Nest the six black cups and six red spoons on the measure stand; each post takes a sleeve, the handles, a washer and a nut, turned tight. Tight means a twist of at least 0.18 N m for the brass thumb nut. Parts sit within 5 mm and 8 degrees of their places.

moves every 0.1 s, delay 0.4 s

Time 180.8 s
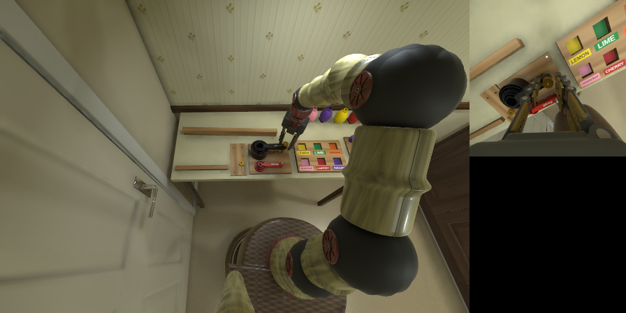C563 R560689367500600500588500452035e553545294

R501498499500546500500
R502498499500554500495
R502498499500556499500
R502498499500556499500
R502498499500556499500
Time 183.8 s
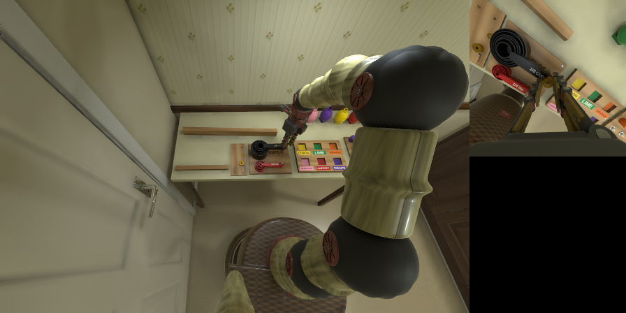C563 R560689366499600500583500555024e553545293

hold
R501498499500499500511
hold
hold
hold
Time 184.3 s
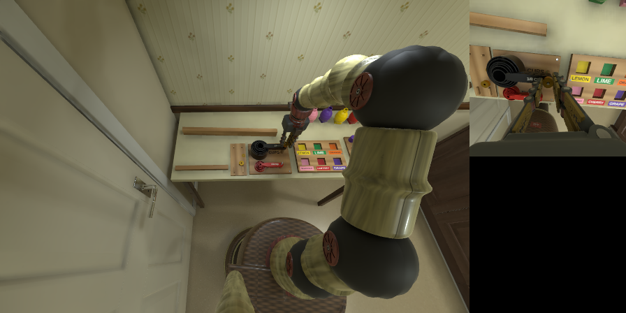C563 R560689366500600500599500515024e553545293

hold
hold
hold
hold
hold
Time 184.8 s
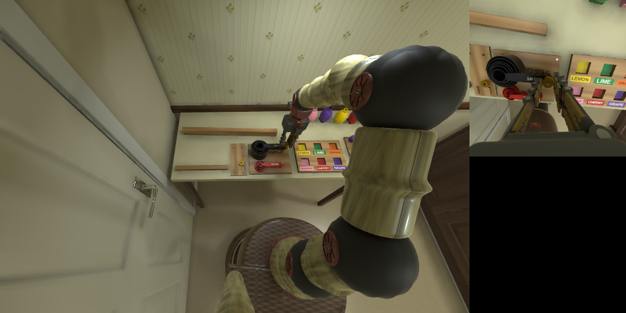C563 R560689366500600500599500516026e553545293

hold
R501499499500498500500
R501499498500487500500
R501499498500472500500
R501498498500457500500
R501498499500446501500
R501498499500442501500
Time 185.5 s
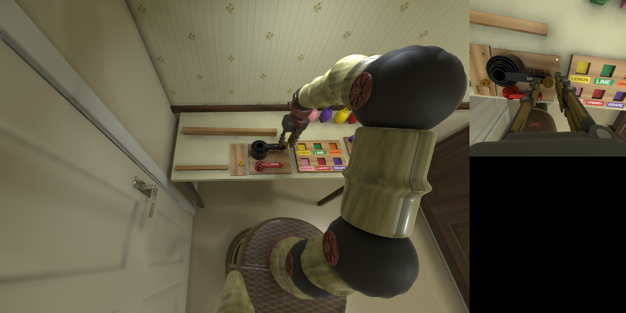C563 R560689366500600500598500519035e553545293

R501499498500441501500
R501499498500440501500
R502498498500440501500
R502498499500441501500
R501498499500441501500
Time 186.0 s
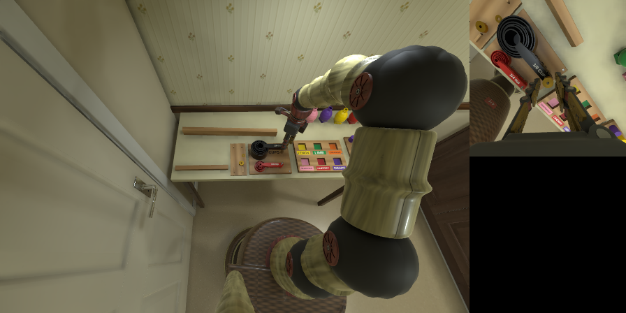C563 R560689366500600500549500587035e553545293

R501499499500440500500
R501499499500440500500
R501499499500440501500
R502498500500441501500
R502498500500441501500
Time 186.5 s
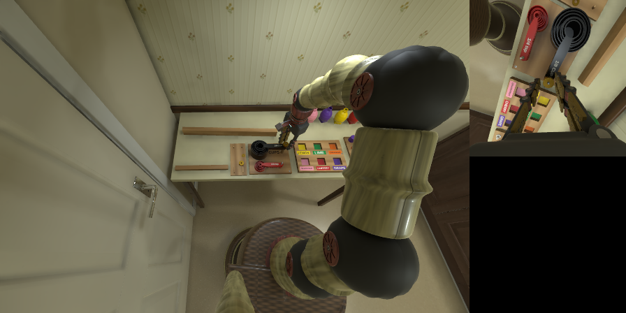C563 R560689366500600500455500589035e553545293

R501498500500440500500
R500499499500440500500
R500499499500441501500
R501499499500441501500
R501498500500440501500
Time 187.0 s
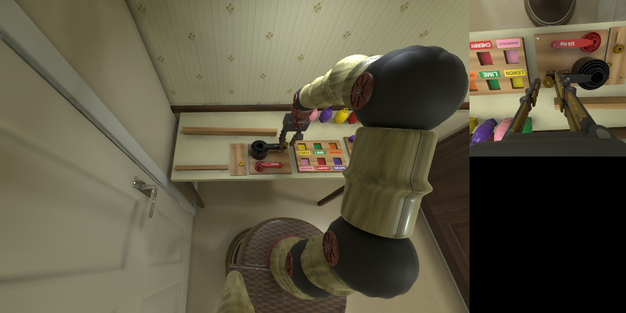C563 R560689366500600500401500490035e553545293

R500498500500440500500
R500498499500442500479
R500498499500451501500
R501498499500463501500
R501499499501479500500
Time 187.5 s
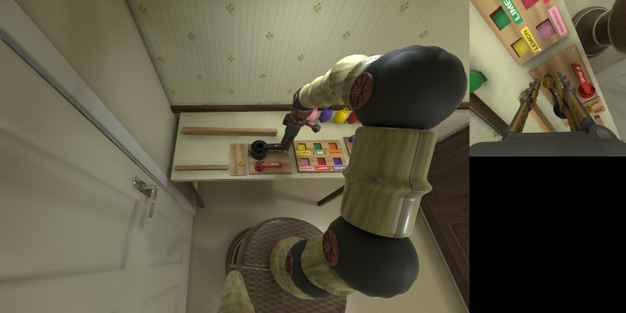C563 R560689366500600500463500407035e553545293

R501499499501494500500
R500498499500512500500
R501498499500528500500
R502498499500542500500
R502498499500552500500
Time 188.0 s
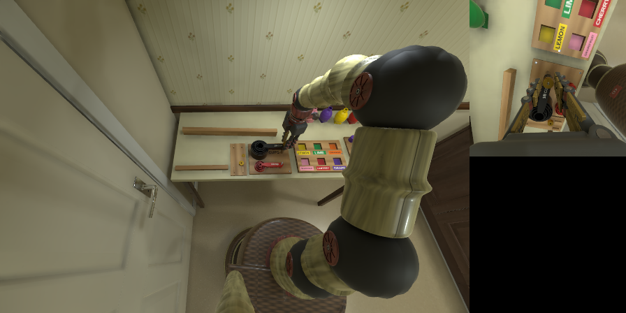C563 R560689366500600500529500404027e553545293

R502498499500557499500
R502498498500559499500
R502498498500558499500
R502498498501556499500
R502498498501548499500
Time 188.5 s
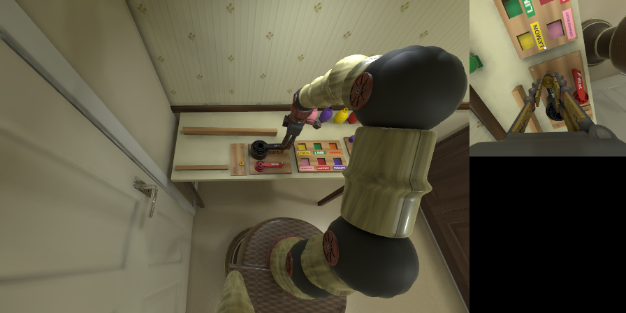C563 R560689366500600500463500407023e553545293

R502498498500539499500
R502498498500533499500
R502498498500531499500
R502498498500530499500
R501498498500530499500
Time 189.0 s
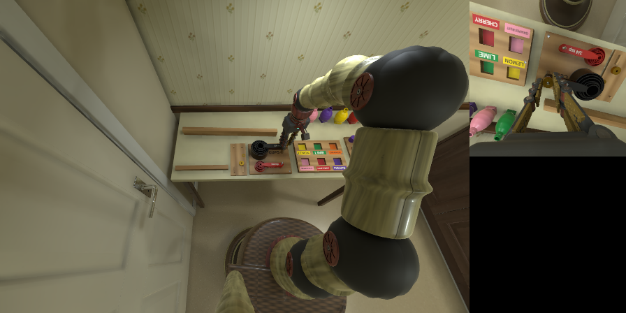C563 R560689366500600500403500477023e554545293

R501498498500530499500
R501498498500528499500
R501498498500520499500
R501498498500511500500
R502498498500505500500
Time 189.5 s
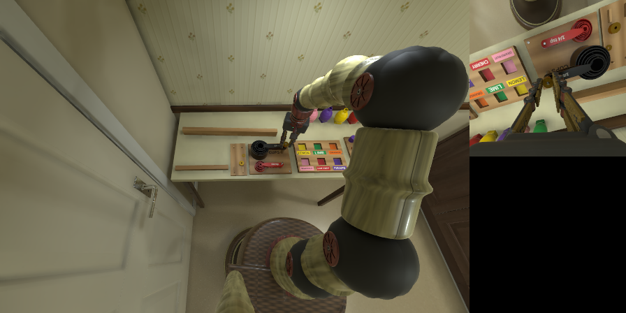C563 R560689366500600500405500533023e554545293

hold
hold
R502498498500501500513
Re500500508
hold
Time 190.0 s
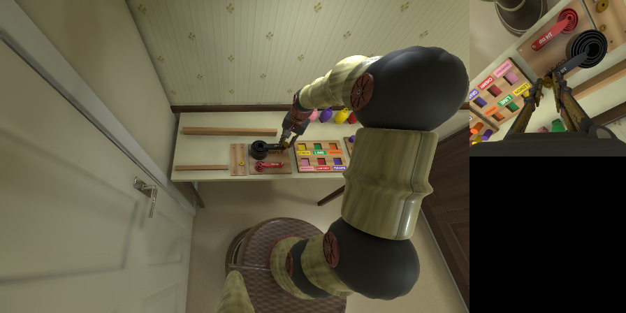C563 R560689366500600500416500555023e553545293

hold
hold
hold
hold
hold
R500499499
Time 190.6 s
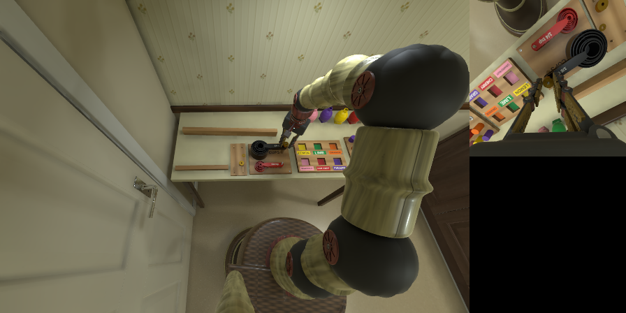C563 R560689366500600501417499556025e554545293

hold
hold
hold
R498489499500500500540
R491480499500499500540
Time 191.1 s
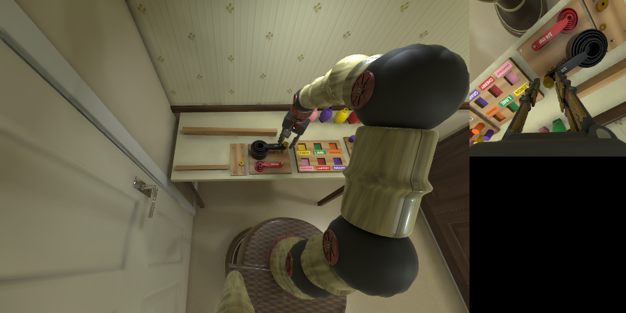C563 R560689366500600500417500556036e553545293

R473480499500498499540
R454488499499498499540
R439494500499498498540
R433498501499497498540
R431499499498497499540
R432500499498497499540
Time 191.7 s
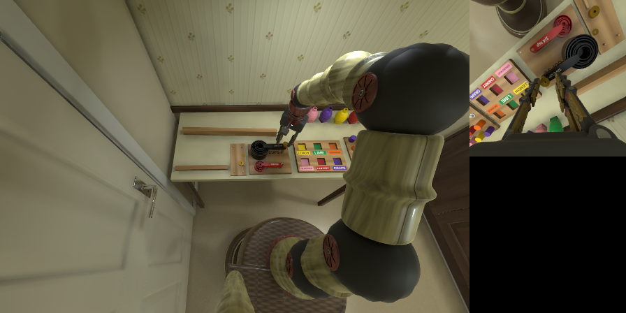C563 R555684366500600500416500555038e550542290

R434505499499497499535
R439515499
R459530499500498501500
R481541499500499501500
R496541499
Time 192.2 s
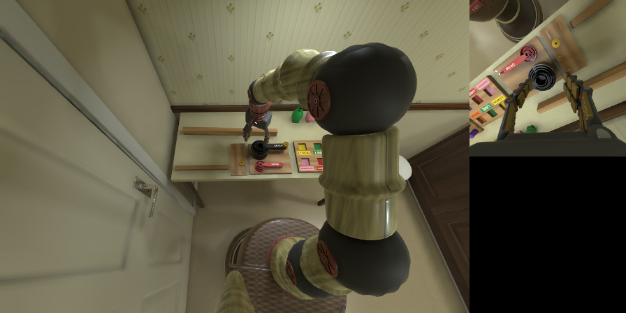C563 R520683366505600498414506550079e536544292

R501532499
R502521498
R501513498
R500505499
R501501499
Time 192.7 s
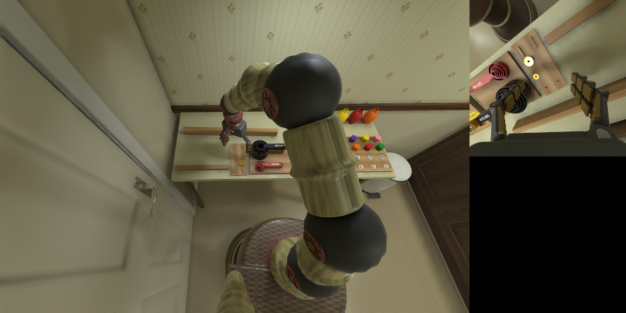C563 R502699366507600497413507548105e525553302

hold
hold
R501498499
hold
hold
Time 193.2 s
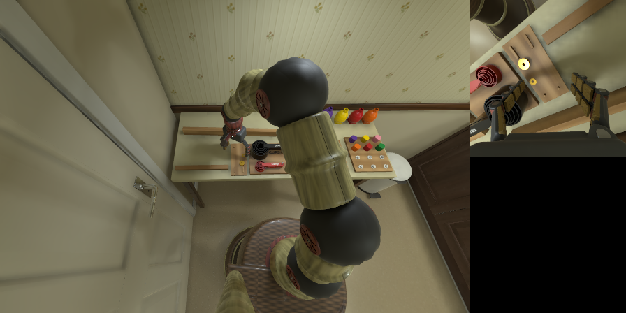C563 R502706366506600497413506548105e523557305

R501503499500499500500
R500509499500497500500
R500511499
R500509499
R501506499500499500500
R502505499
R501502499
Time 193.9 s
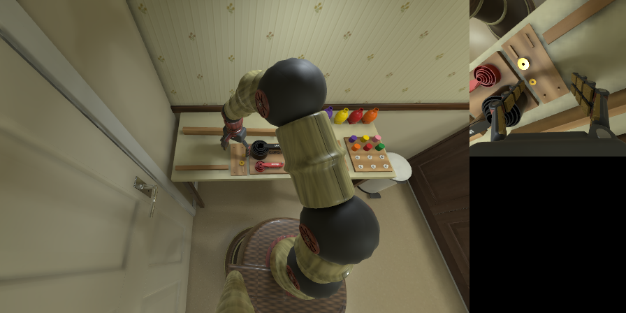C563 R502708366506600497412506547105e523558306

hold
hold
R500499499
R498500500
R497500501
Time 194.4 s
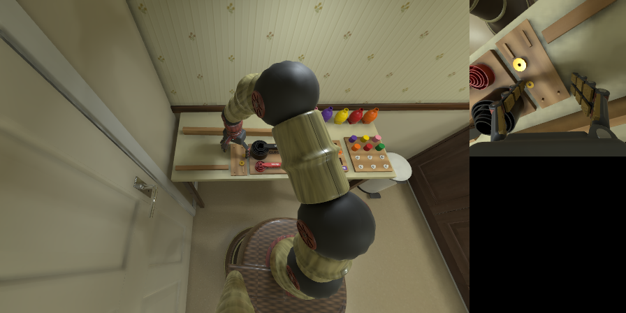C563 R502712366506600497411507545105e522561308

R497499501
R497499501
R497499501
R497499501
R497499501
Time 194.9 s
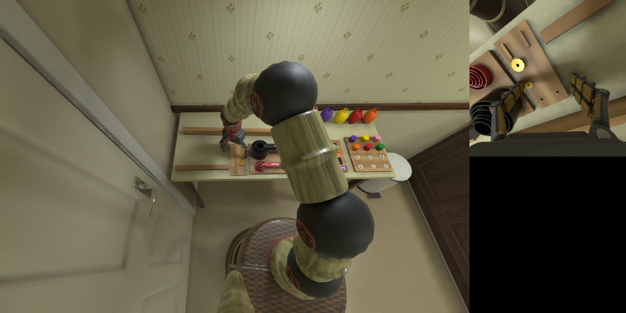C563 R501712367506600497411507545105e521561308

R497499501
R497499501
R497499500
R497499500
R498499500
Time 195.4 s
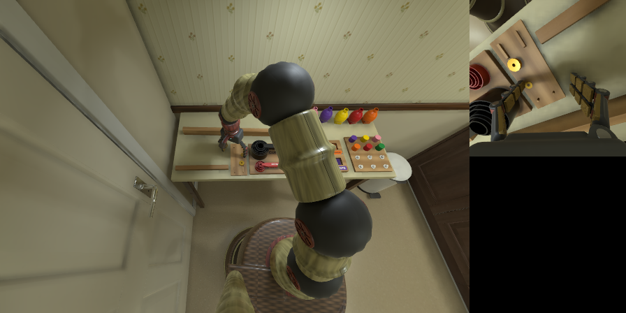C563 R499712368506600497411507545104e520562309

R498499501
R497499501
R497499501
R497499501
R497499501
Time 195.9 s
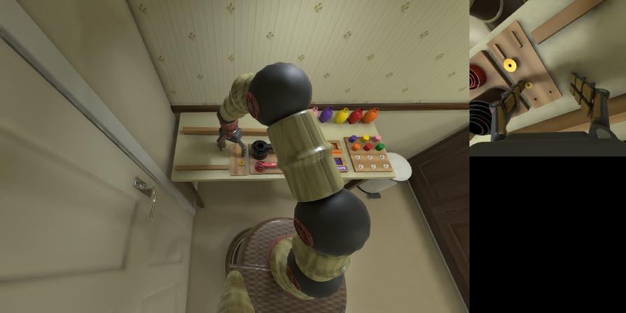C563 R497712368506600497411507545104e520562309

R497499501
R497499501
R497499501
R497499501
R498499501
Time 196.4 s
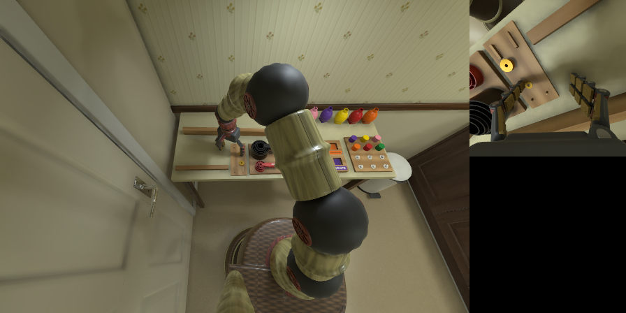C563 R495712369506600497411507545104e519563310

R498499501
R497499501
R497499501
R497499501
R497499501
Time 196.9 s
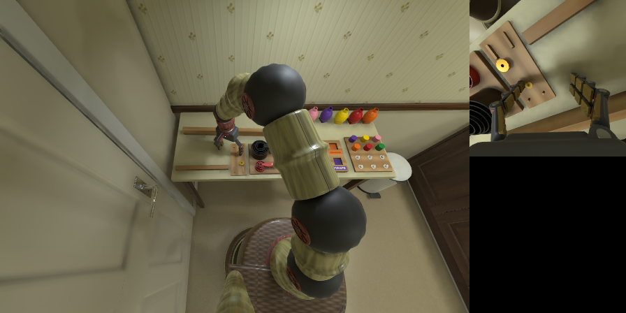C563 R494712370506600497411507545104e518563310

R497499501
R497499501
R498499500
R498499500
R497499500
